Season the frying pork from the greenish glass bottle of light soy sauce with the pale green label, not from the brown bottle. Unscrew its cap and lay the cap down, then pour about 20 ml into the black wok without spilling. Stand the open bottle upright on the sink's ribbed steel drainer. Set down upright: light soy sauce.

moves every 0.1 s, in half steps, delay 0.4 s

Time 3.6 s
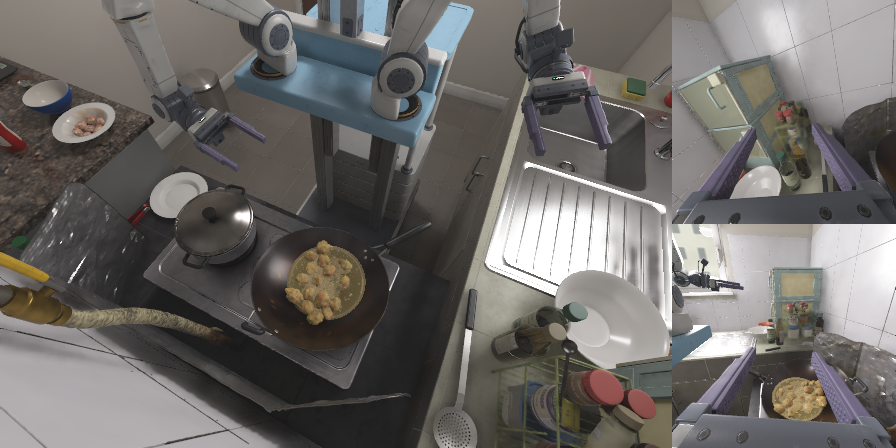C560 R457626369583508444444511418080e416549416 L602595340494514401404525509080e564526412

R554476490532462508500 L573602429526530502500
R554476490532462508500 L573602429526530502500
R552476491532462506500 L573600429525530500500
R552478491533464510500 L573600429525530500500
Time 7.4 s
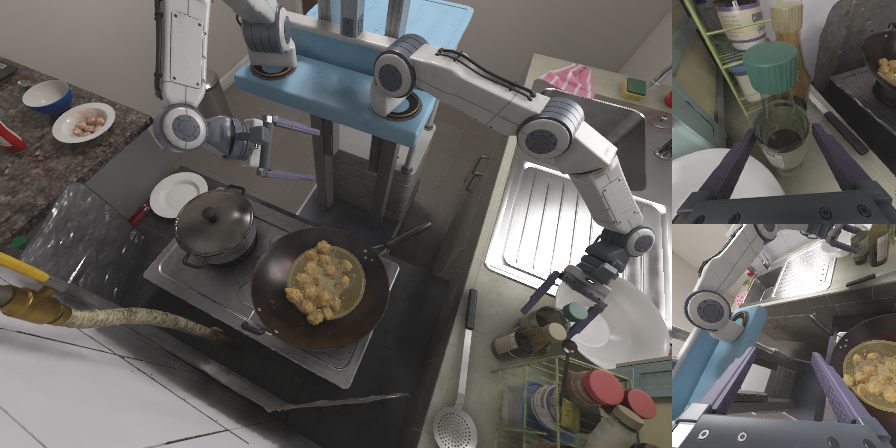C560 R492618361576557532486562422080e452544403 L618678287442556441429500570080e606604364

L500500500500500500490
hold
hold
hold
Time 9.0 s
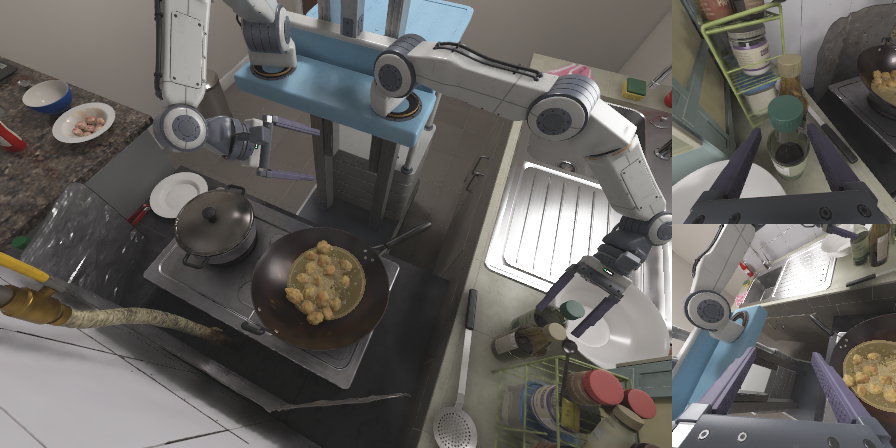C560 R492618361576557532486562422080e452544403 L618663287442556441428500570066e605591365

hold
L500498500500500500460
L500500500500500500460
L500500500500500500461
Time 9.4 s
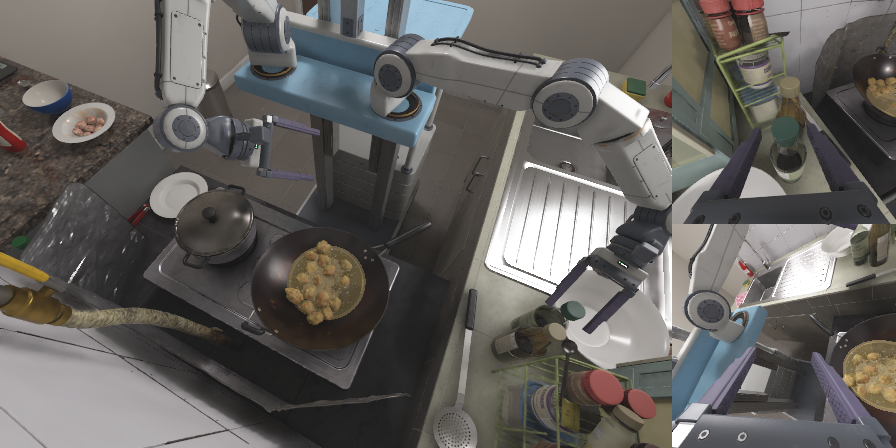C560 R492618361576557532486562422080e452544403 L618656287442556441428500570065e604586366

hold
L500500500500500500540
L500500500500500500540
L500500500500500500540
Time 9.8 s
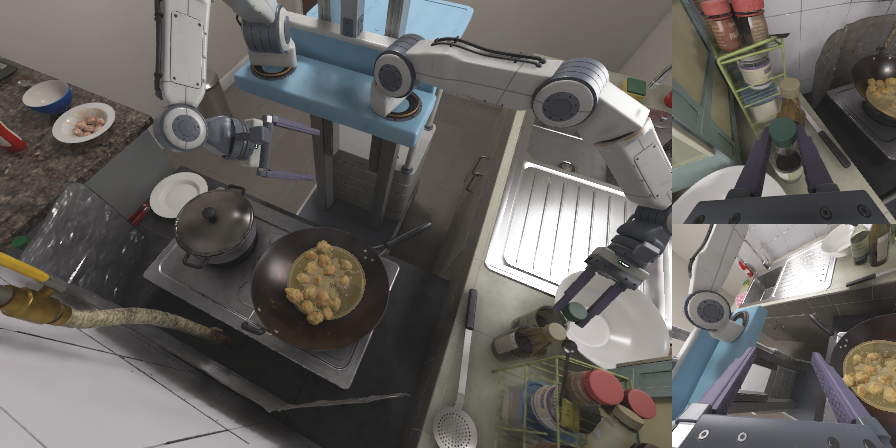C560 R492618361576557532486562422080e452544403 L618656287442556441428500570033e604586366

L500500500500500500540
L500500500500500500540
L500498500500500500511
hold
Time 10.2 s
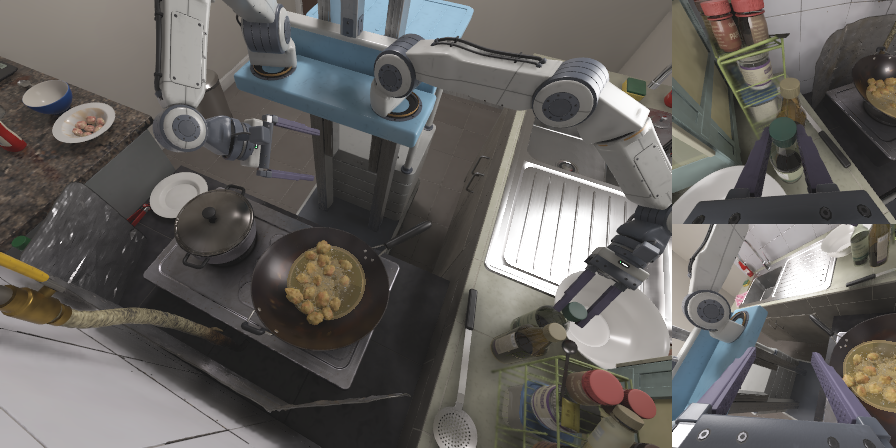C560 R492618361576557532486562422080e452544403 L618656287442556441429500570033e604586366

hold
hold
hold
L498514501
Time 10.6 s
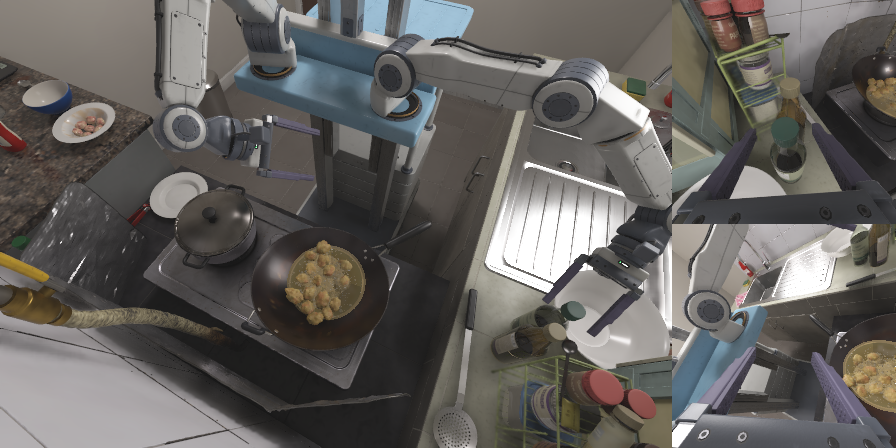C560 R492618361576557532486562422080e452544403 L618656287442556441428500570080e604586366

L498532501
L498560501
L498580501
L496590501
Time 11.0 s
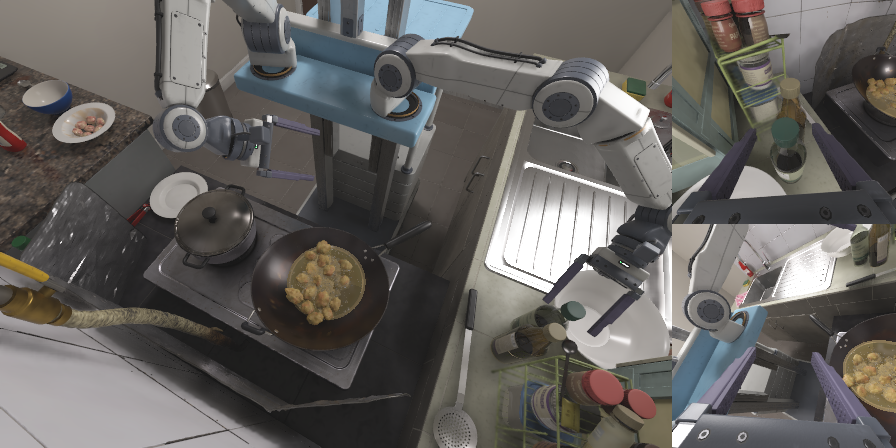C560 R492618361576557532486562422080e452544403 L618656287442556441428500570080e604586366

L496590501
L496574501
L498558501
L500534500
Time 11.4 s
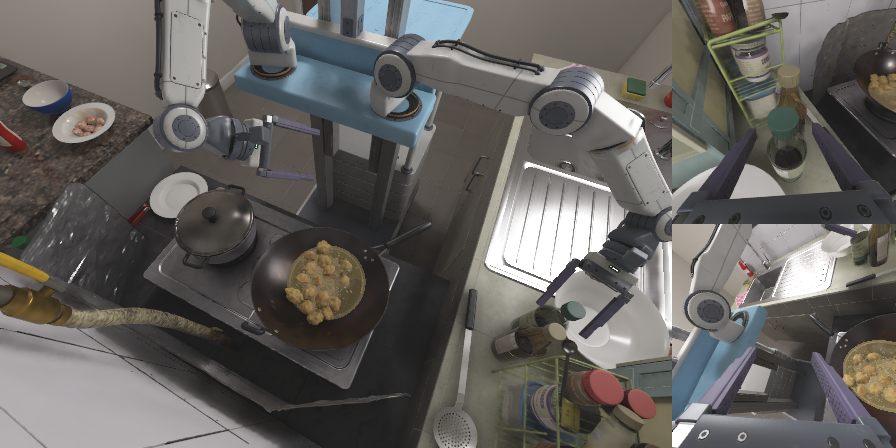C560 R492618361576557532486562422080e452544403 L618665287442556441429500570080e605594365

L500518500
hold
L500502500500500500460
L500500500500500500460
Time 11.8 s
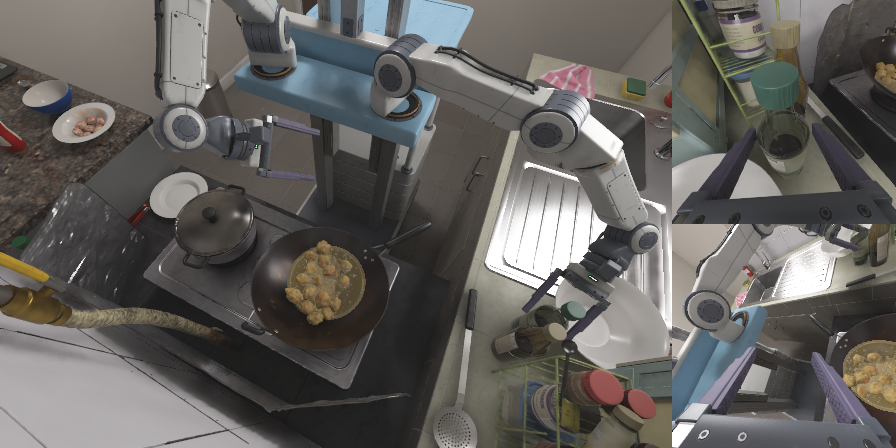C560 R492618361576557532486562422080e452544403 L617676287442556441429500570080e606601364

L500500500500500500460
L500500500500500500490
L500500500500500500490
L500500500500500500490
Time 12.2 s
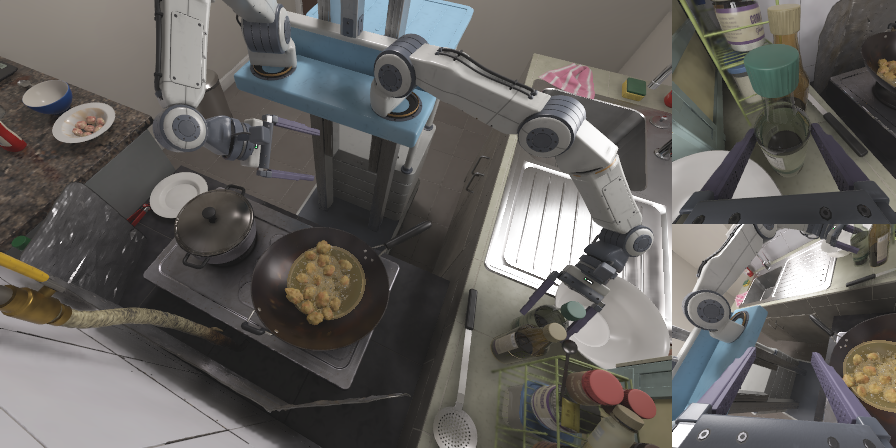C560 R492618361576557532486562422080e452544403 L617678287442556441429500570064e606603364

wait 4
L500486500
L500468500
L500438500
L501414502
L501402502
L501404502
L501418502
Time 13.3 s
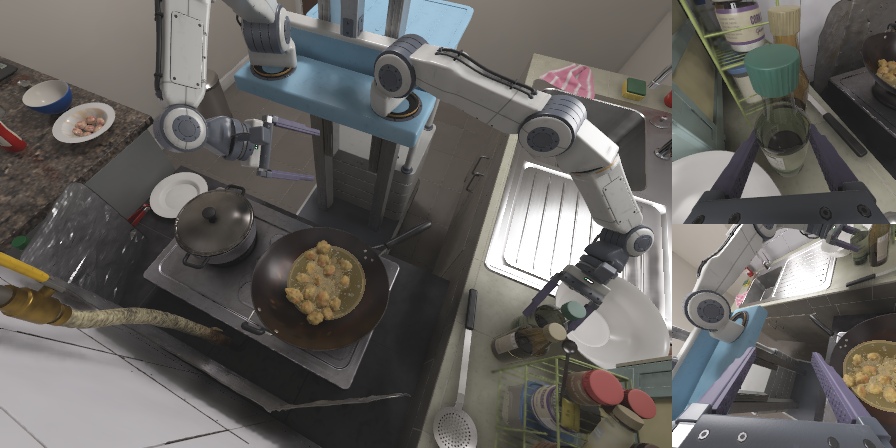C560 R492618361576557532486562423080e452544403 L617676287442556441428500570064e606600364

L500438500
L500462500
L500480500
hold
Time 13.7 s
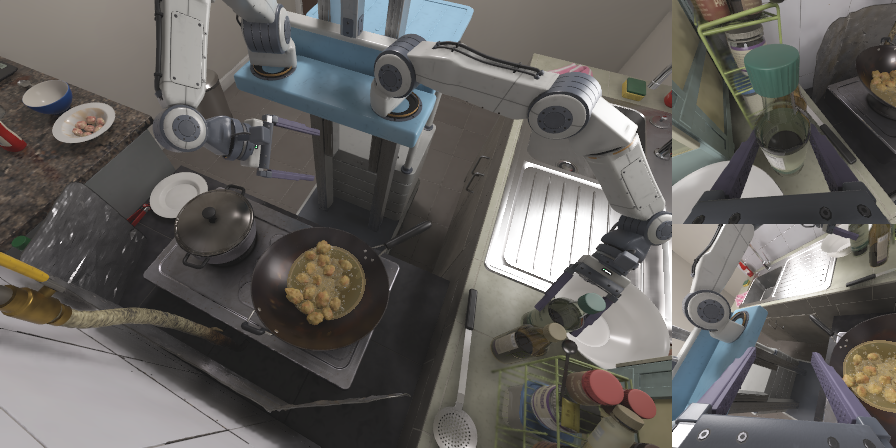C560 R492618361576557532486562422080e452544403 L617662287442556441428500570064e605588365

hold
hold
R500500500500500500476 L496496518
L488496538
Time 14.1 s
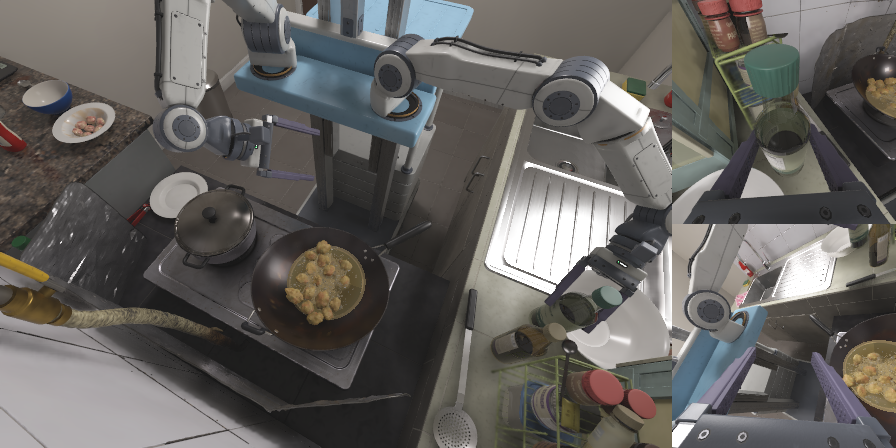C560 R492618361576557532486562422080e452544403 L617656287442556441429500570064e604585366

L469494563498502501500
L447494579500506500500
R506500498502500506500 L415496580500510500500
R513502494502498512500 L391496571500514500500
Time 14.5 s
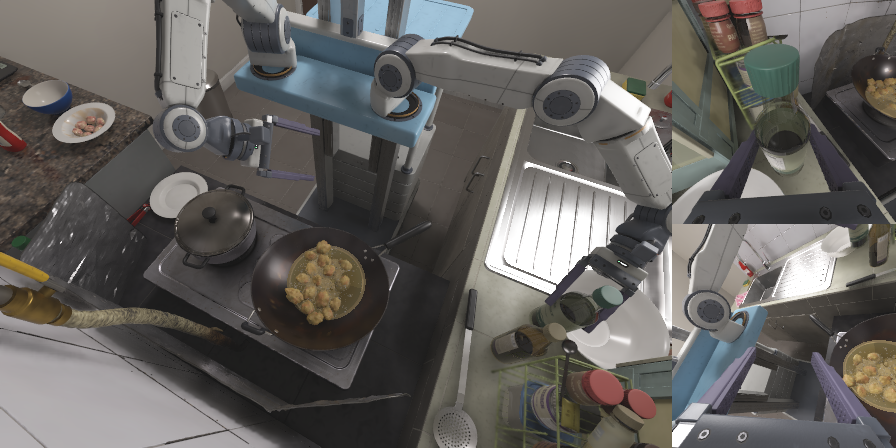C560 R492618361576557532486562423078e452544403 L617656288442556441429500570064e604584366

R523504488504498524500 L373496560500516500500
R533504485507496533500 L366496554501518502500
R540506480507496540500 L366498552501518502500
R545506476507496544500 L366498552501518502500
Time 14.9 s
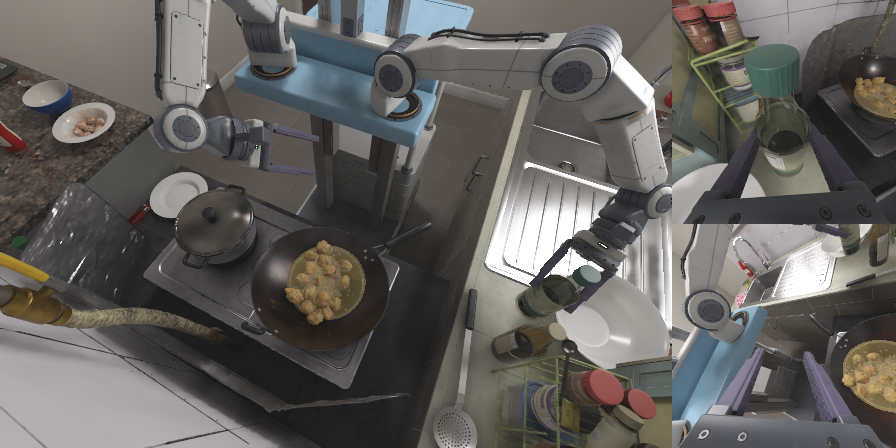C560 R492618361576557532486562423056e452544403 L610655298441556442430500571064e602573370

R548506473505498547500 L366500552500516500500
R550506473502500548500 L366504554500516500500
R551506470497502547500 L368510560500516500500
R551506470493504547500 L371518563501518502500
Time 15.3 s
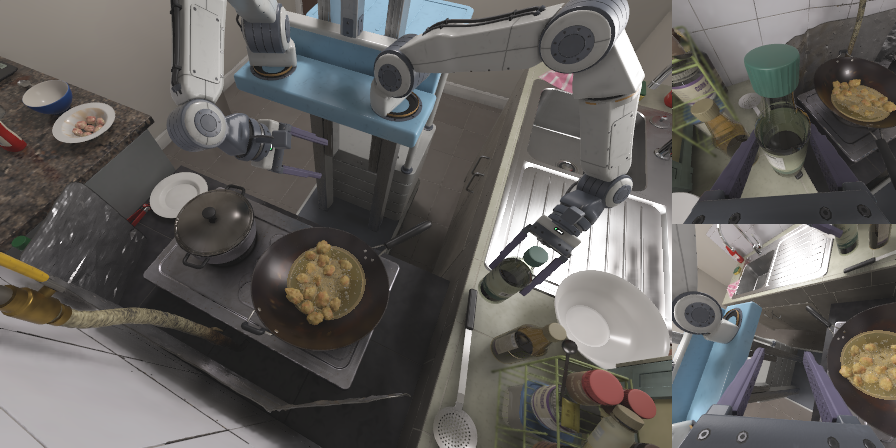C560 R497619359565567535478561424056e457544402 L590655307436556447436500577064e595562371

R552506467488506546500 L374522566500518500500
R554506465486508545500 L375526568500518500500
R557506464481510542500 L375528568500516500500
R557508462477512539500 L378528569501516502500
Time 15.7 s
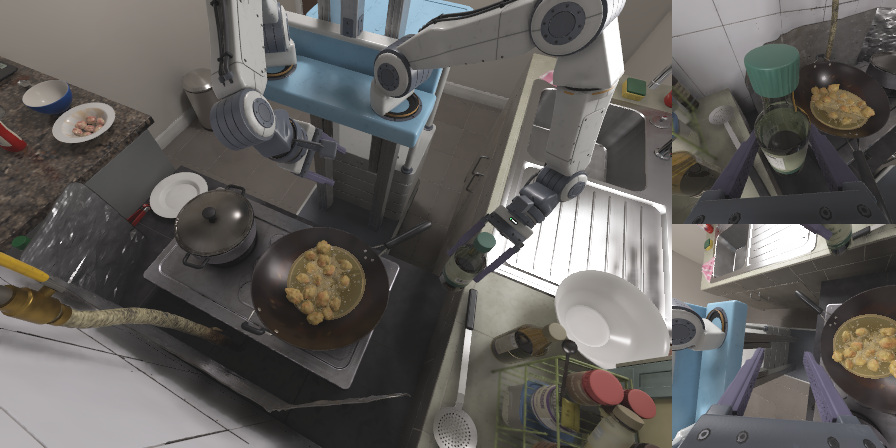C560 R505620354545581537463555425056e467546400 L568656315432556453443501582064e588555369

R559514461472514535500 L385526565501516502500
R559524461469516532500 L396524561502514499500
R557532462467516528500 L417518549502512499500
R553534463468514524500 L438514536500510500500
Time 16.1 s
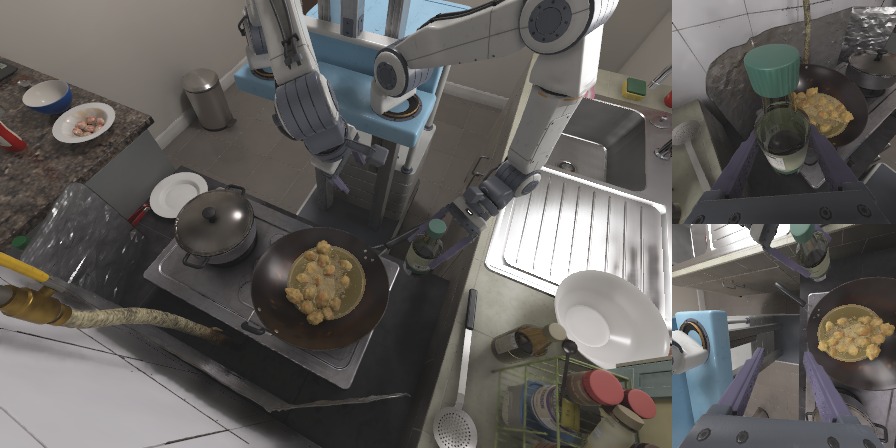C560 R513621349525592530448539424056e477550399 L548660325428556459451501587064e582553366

R543532471472510518500 L463506521
R531524479479508512500 L480502511
R519514487
hold
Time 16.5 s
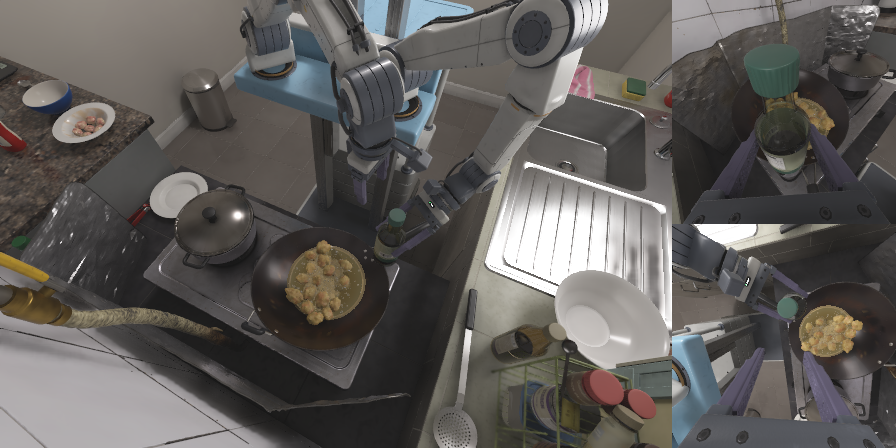C560 R522624343508599514437516424056e486552400 L531664335425556465458500591064e577555360

hold
hold
hold
R499516503501500502494
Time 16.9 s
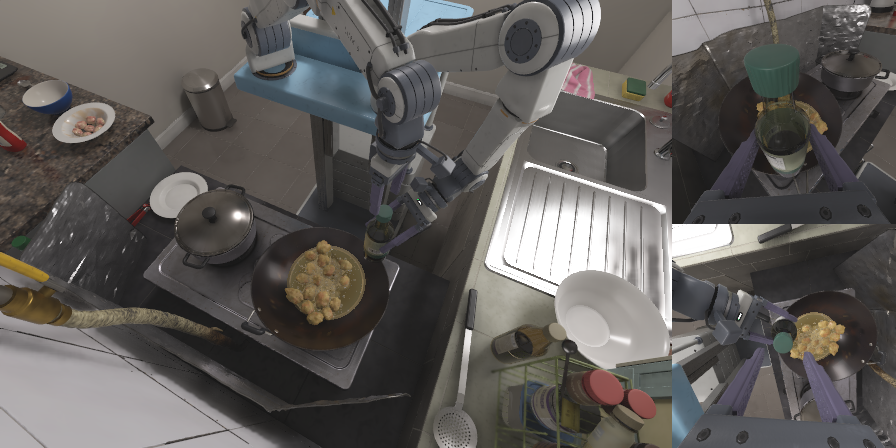C560 R528629339501600501432501426056e492554401 L526665337424556467460501592064e575556358

R499532503
R499550504
R501556504
R501554502497500499500
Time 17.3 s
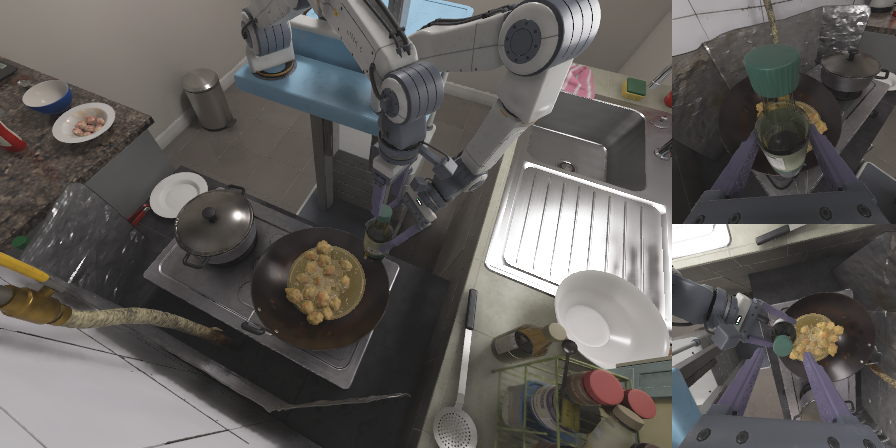C560 R529629338500600500432500426056e492555401 L526666337424556467460500592064e575556358

R501548502
R501532502
hold
hold
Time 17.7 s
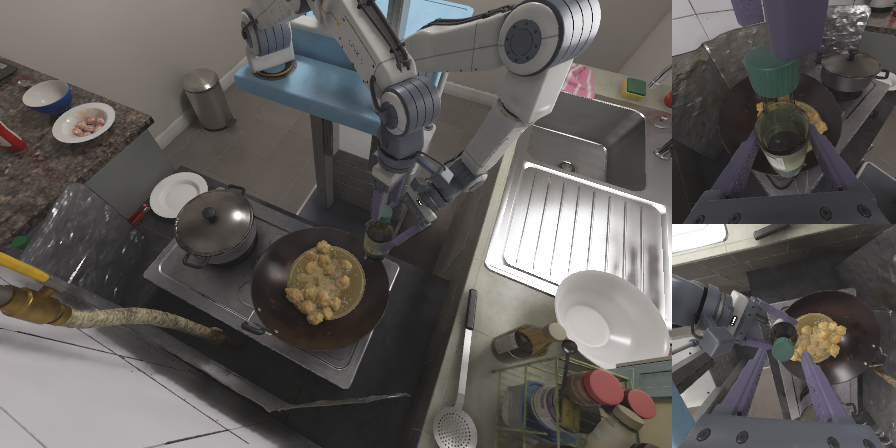C560 R529636339499600500432500426050e493556400 L526666337424556467460500592064e575556358

R500502500500500500460
R500500500500500500460
R500500500500500500460
R500500500500500500490
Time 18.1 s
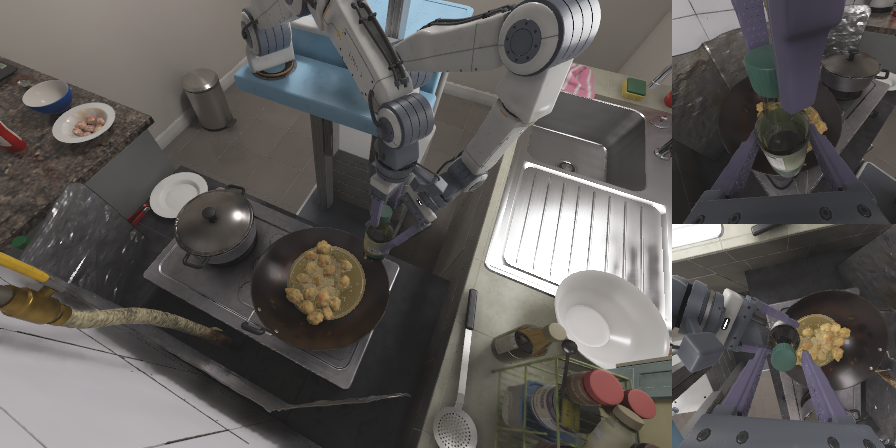C560 R529642339500600499432499426050e493557400 L526666337424556467460500592064e575556358

R500500500500494500490
R500500500500456500490
R500498500501410502500
R500498500501374502500
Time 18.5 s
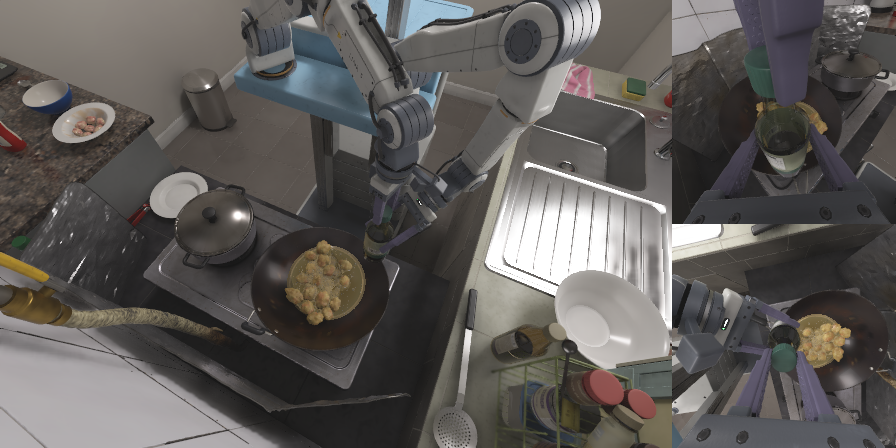C560 R529642339500600499432499426033e493557400 L526666337424556467460500592064e575556358

R500498500501356502500
R500500500500352500500
R499500503500350500500 L501498502500502500500
R499500503500350500500
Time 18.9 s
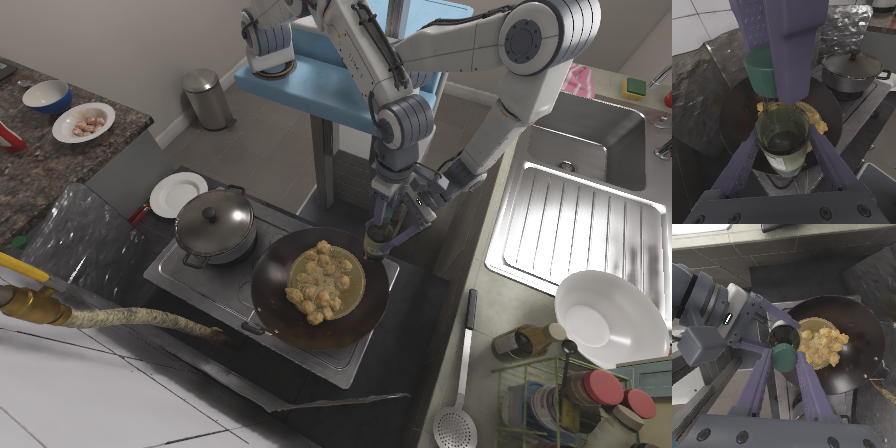C560 R529642339500600499446499416033e493557400 L526666337424556466459500591064e575556358

R501498502501350502500
R500498500501350502500
R500500500501350502500
R500500500501350502500
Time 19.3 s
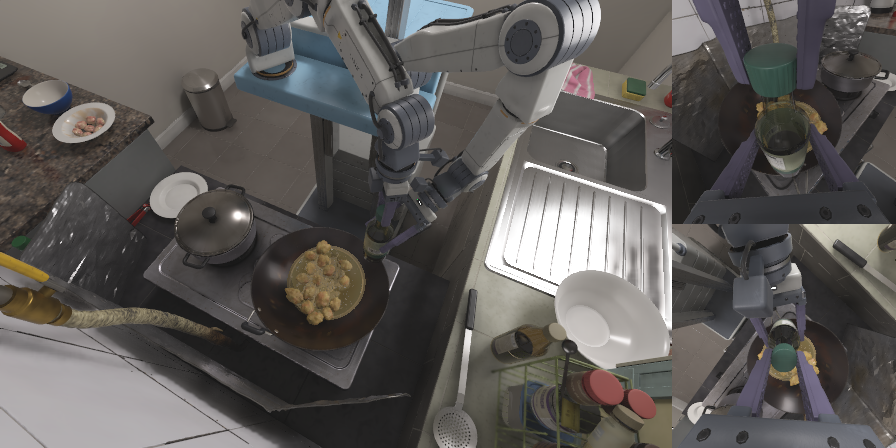C560 R529642339500600499522499402033e493557400 L526666337424556467460500592064e575556358

R498500501501350502500
R498500501501350502500
R498500501501350502500
R499500503501352502500
